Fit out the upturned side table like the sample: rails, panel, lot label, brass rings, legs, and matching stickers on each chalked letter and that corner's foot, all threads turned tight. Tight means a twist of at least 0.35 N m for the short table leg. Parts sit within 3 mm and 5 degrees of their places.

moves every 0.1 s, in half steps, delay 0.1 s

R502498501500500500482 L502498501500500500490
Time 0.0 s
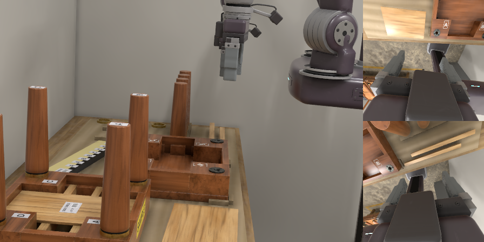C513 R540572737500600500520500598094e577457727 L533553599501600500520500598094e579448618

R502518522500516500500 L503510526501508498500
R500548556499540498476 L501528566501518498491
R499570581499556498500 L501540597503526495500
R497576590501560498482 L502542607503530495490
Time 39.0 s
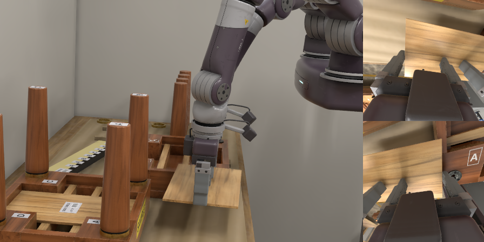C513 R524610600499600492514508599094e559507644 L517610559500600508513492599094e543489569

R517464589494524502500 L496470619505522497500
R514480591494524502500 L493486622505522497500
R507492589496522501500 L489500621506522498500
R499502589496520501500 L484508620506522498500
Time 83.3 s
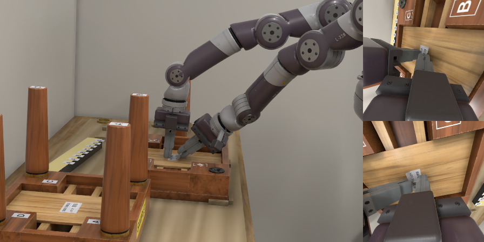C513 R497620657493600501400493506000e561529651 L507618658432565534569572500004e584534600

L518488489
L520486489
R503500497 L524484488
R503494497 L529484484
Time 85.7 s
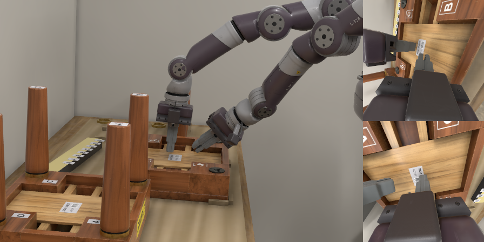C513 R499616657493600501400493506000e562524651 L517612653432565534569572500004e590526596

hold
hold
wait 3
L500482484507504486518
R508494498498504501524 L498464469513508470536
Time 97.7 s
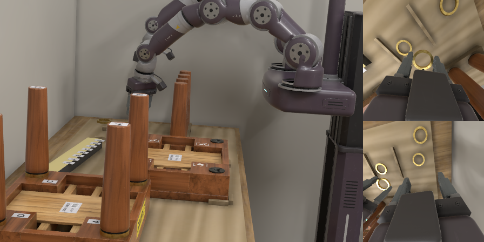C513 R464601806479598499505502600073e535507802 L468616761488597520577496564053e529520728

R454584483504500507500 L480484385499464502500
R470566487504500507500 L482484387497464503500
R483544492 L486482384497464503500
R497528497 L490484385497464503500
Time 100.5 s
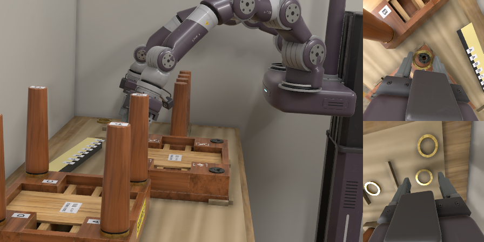C513 R453624802474597502506500600073e525528799 L471604619468591475440500580053e539513665

hold
R502498506 L502496506
hold
hold
L503498503
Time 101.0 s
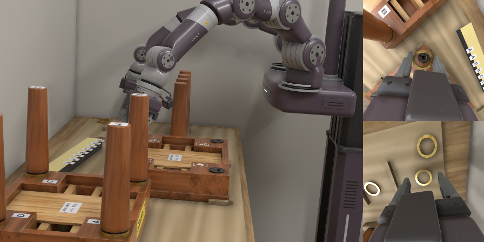C513 R453624802474597502506500600073e525528800 L471604620468591475440500580053e539513666

hold
R502500501
R504512499498500501500 L502508508
R506528498 L500524516
R506536498 L500528516
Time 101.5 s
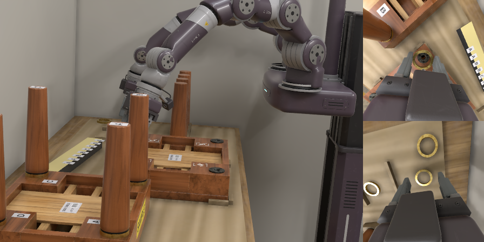C513 R453626802474597501506500600073e525529800 L471606620468592476440500580053e539513666

R504536499 L500520508500502500500
R502526501 L503514503
R502518501 L504510501
R502508501 L502504501
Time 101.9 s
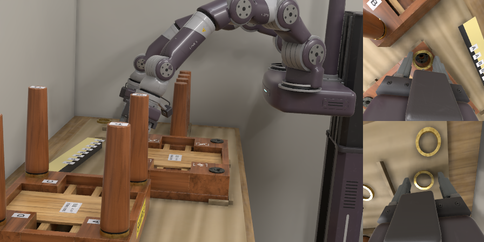C513 R453632802474597501506500600073e524534800 L470611622468592476440500580053e537516666

L502502501
R502500501
hold
hold
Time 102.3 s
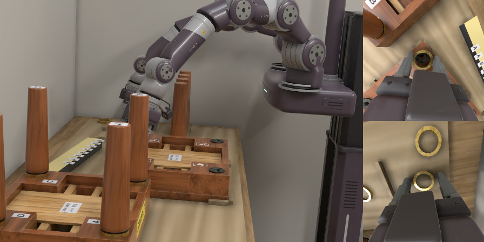C513 R454634802474597501506500600073e524536800 L470612622468592476440500580053e537517666

R502496501501500502471
hold
R502498501
hold
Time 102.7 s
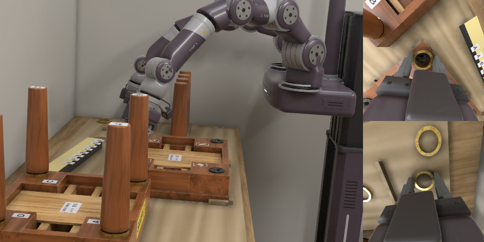C513 R454633802473596502506500600053e524535800 L470612622468592476440500580053e537517666

hold
R502496501
R502490501
R501478502
R502466501500498500500 L502496501
R505456486502490506500
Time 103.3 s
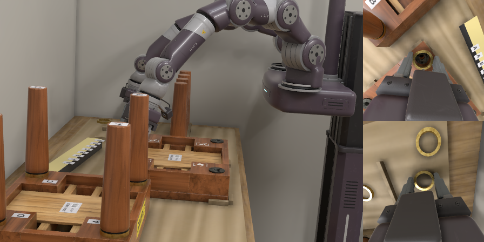C513 R453632802473596502506500600053e524534800 L470612622468592476440500580053e537517666

R508450467503478512500
R512442443503474510500
R515440424500478500500
R518442412500484492500
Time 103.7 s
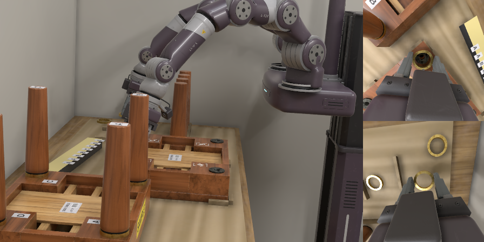C513 R455622795468595500494498600053e528524796 L470612622468592476440500580053e537517666

R521448408499486490500
R522450405497488490500
R526452404495488491500
R531452405495488491500
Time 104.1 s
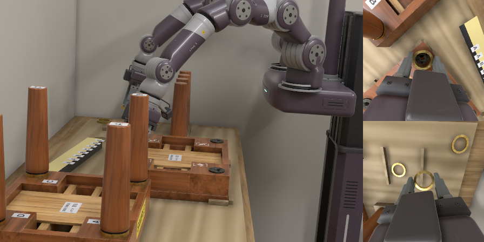C513 R458611776473596496483499599053e531516787 L470612622468592476440500580053e537517666

R531454405496486493500
R533456404495484497500
R537460405496484501500
R541462406497482503500
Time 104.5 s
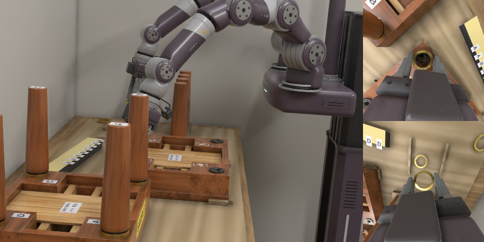C513 R464602756478597492473502596053e535511778 L470612622468592476440500580053e537517666

R546464407497480505500
R551468410496478509500
R555472411497476511500
R562476415499476511500
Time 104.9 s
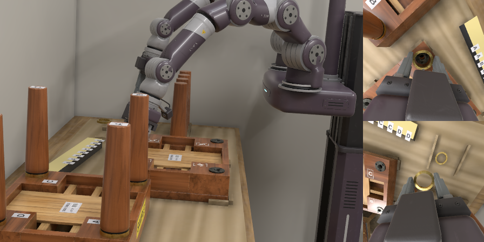C513 R473595736475596487460502592053e542505770 L470612622468592476440500580053e537517666

R567482418499474511500
R573488423499474511500
R577494426501474510500
R583500430500476508500
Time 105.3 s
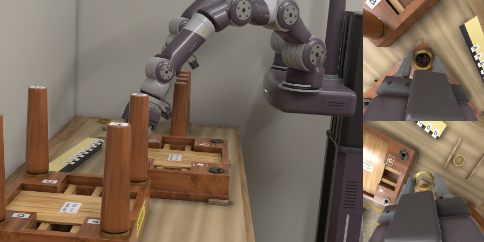C513 R486591719470593481444498583053e552499763 L470612622468592476440500580053e537517666

R586508436501476504500
R590514443501478502500
R593520446499480498500
R595526452499480496500
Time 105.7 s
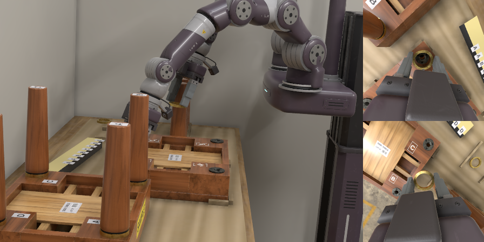C513 R504593704469592477431495572053e560497757 L470612622468592476440500580053e537517666

R596534456498482492500
R595542462496482493500
R591546468494482493500
R572542477493484498500
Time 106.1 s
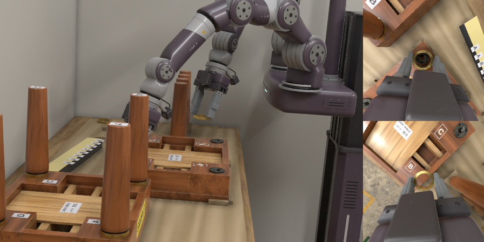C513 R523600694476593472422498562053e567499752 L470612622468592476440500580053e537517666

R546532488491488505500
R524526498
R511520501
R502514501
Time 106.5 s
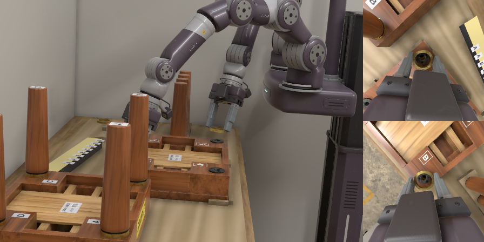C513 R534607691477591466417500555053e570502749 L470612622468592476440500580053e537517666

R501512502500498500500
hold
R503502503
R503500503
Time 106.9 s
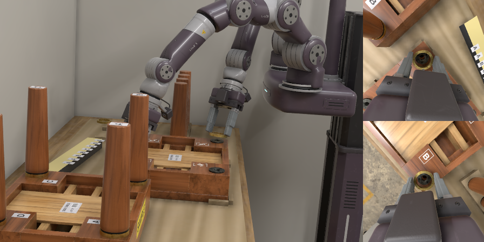C513 R534610691478591466416500555053e569503747 L470612622468592476440500580053e537517666

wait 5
R502498501
hold
hold
R501502502 L502500499
R500508500498502501500 L501506498
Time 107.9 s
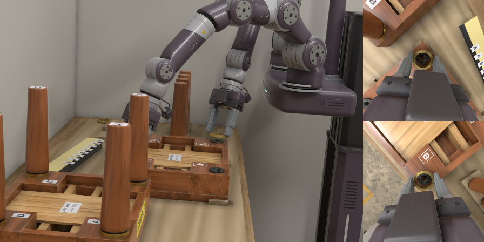C513 R534611691478591466416500555053e569504747 L470612622468592476440500580053e537517666

R500510500 L501510498
R502510499 L502510499
R501506498 L500504500502500499500
R499502496502500499500 L498500499503500497500
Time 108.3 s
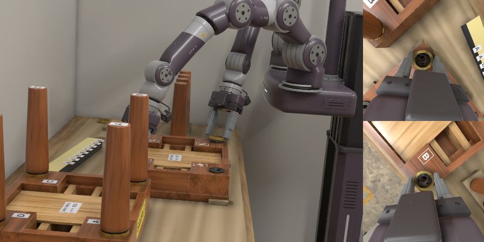C513 R534613690477591465417501555053e569505746 L470614621468592476440500580053e536519665

R497502497511500495500 L498502499506500490500
R499504498518500489500 L500506500512498482500
R502504499518500489500 L500504500512500484500
R502502501512500491500 L502502501510500489500
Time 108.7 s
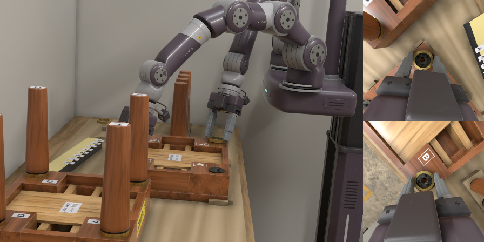C513 R533614689481594472417500555053e567507744 L470615621475595481440500580053e534523664

R502500501 L503500503505500495500
L503498503
hold
hold
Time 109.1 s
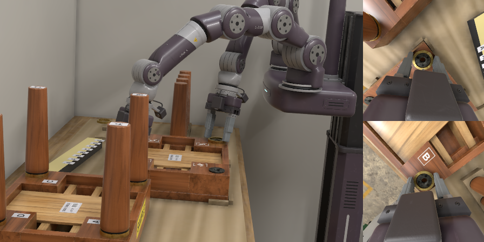C513 R533615689485596477417500555053e566508743 L470616621480597485440500580053e533526662

R502500501502500499513 L502498501500500500513
hold
R502500501500500500500
hold
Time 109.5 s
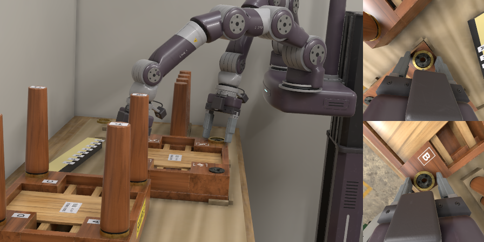C513 R533615689485596478417500555066e566509743 L470616621480597485440500580066e533526662

R503494503 L501494504
R503488503 L501486502
R502478501 L502476501
R502462501 L502462501
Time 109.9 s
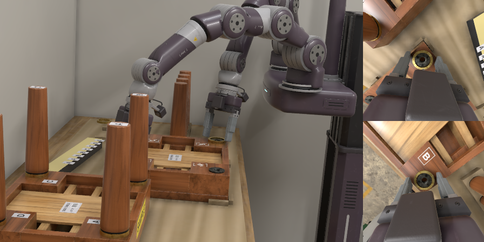C513 R533614689485596478417500555066e567508743 L469614621480597485440500580066e533525662

R491450506502500499500 L502456508500504500500
R460444519508504498500 L498466525499518498500
R428450532514508496503 L494484547501532496500
R410460543514510496500 L487494570500536494500
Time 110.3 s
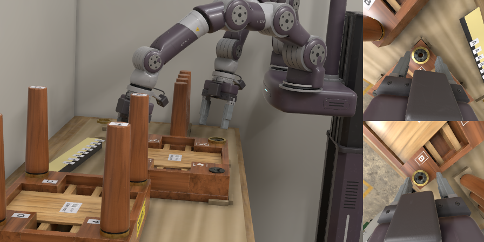C513 R528604692485597481418499557066e566503746 L469608624480597487447500585066e534520664

R406472550510512497500 L482500588503536495503
R405478554506512500500 L481500600503536497500
R408482558504512501500 L483502608503536497500
R411488563502512501500 L484504610503536497500
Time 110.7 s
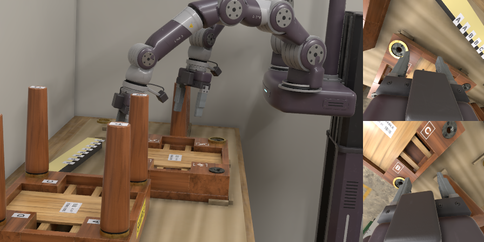C513 R508598702486598489423496563069e557504750 L465608642480598493471500596069e532517671

R412492567501512502503 L483506608503534497500
R415496570501512502500 L481508608503534497500
R418500574501514502500 L481508608503534497503
R421502577499516504500 L486508609504536499500
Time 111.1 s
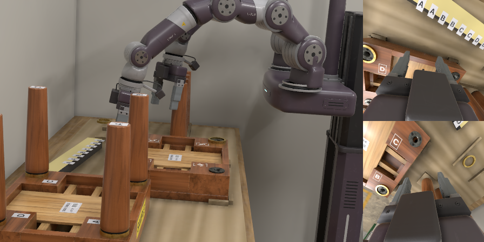C513 R489597716485598490428496570072e548507757 L461610664482598500496499600069e529516681

R427504582499516504500 L488508609504536499500
R431506584497514505500 L488508609504534499500
R432508588497514505500 L488508609504536499500
R437512591497516505500 L490508608504536501500
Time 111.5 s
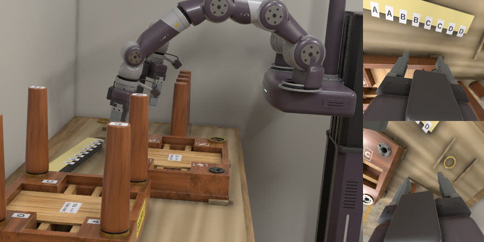C513 R474598732482598491436496577072e540510765 L458612687484598507521497598072e526517691

R440514593498516507500 L491506608502536501500
R444516594496516507500 L494508609502534501500
R447516595496516507500 L494508609503534503500
R449518596496516507500 L494506609503534503500
